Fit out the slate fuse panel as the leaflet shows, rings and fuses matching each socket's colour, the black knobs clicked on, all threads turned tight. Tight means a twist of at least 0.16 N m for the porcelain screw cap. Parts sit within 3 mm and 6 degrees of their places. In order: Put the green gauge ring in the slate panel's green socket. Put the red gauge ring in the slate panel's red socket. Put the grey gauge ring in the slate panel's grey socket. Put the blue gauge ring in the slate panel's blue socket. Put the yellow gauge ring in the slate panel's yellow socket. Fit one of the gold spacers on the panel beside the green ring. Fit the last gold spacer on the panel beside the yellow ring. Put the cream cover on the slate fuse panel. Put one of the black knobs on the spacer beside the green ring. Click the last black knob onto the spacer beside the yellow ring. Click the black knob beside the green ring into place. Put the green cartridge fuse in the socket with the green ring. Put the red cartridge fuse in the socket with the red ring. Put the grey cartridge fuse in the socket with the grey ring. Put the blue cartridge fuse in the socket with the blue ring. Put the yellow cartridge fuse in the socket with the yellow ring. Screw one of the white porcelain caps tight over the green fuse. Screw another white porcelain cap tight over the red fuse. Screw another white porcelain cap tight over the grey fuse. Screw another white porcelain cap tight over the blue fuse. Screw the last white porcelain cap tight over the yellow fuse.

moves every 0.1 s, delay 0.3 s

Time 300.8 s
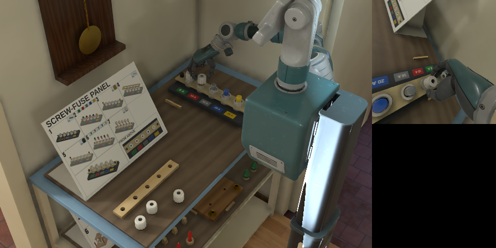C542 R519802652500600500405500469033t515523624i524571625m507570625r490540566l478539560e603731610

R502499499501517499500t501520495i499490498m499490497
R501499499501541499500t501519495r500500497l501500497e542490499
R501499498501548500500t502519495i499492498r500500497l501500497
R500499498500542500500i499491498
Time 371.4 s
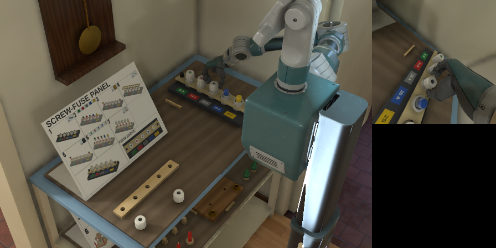C542 R531803641501600500411501546041t516519624i523575625m506575625r490540565l478539559e626726605

R500499499500466501500
R500499498500465501500
R499499498500459500500e474514506
R499499499500451500500
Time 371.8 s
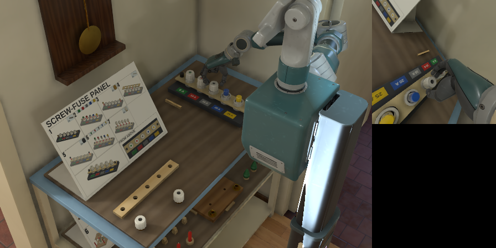C542 R531803642500600500400500508041t516519624i523575625m506575625r490540566l478539559e624727605

R499500500500446501500
R500501499500445501500e443514508
R500501499500445500500
R500500499501445499500
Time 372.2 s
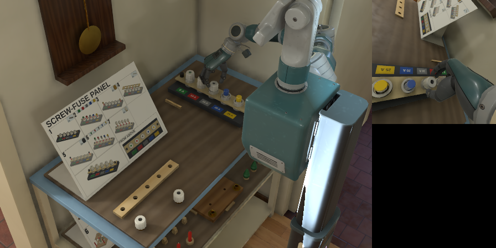C542 R531803642499600500415500448041t516519624i523575625m506575625r490540566l478539559e611733608

R500501498501445499500
R500501498501447499500t499501500i500499500m500499500
R501502498500462498500t499507500i500494500m500493500
R501503498501482498500t500512500i500489500m500488500
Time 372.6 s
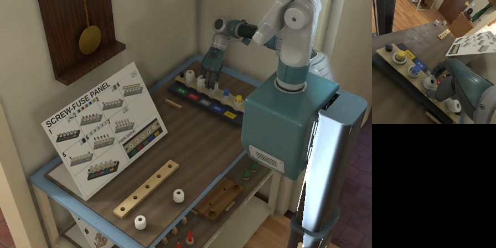C542 R530804643498600500474499403041t516519624i523575625m506575625r490540566l478539559e587735609

Rt500507500i501492500m500493500
Rt501505499i500498500m500499499
R502501499t502518494i499493497m500495496r500500497l501501498
R502501499500501499500t504530488i498487495m500488494
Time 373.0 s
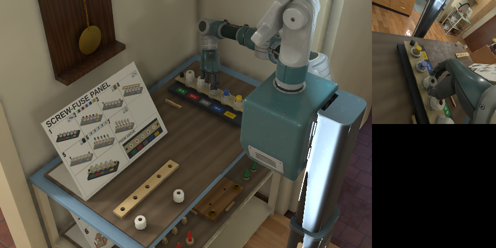C542 R530804642499600499508499400029t515525625i524569626m506567626r490540566l478539559e575735608

R502500498500516499500t504530489i498485496m500487495r500500497l501501497
R502499498500534500500t504530489i498483496m500485495r500500497e535502505
R503499497501547500500l500500498
R502499497500550500500i497483495r500500497l500500498
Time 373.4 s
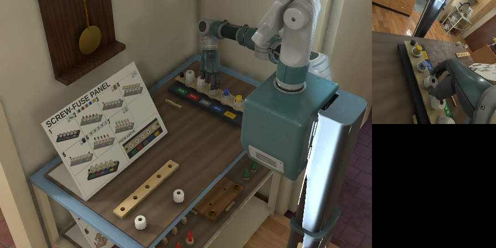C542 R530805643500600499501499400026t514528623i524570625m506568624r490540563l479540557e576735608

R502499497500551500500t506530488l500500498
R501499497500551500500t507531488m499485494r500501497l500501498e557495496
R501499497500551500500
R501499497500551501500t507531488r500501498l500501498
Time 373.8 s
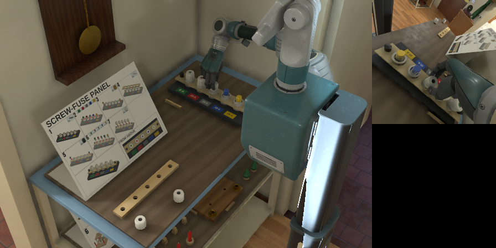C542 R531805643500600500433500426026t513527624i524568625m506568625r490540559l478540554e599736609

R500499497500548501500
R500500497501544500500
R500500496501540500500t507531488r500501499l500500499
R500500496500536500500
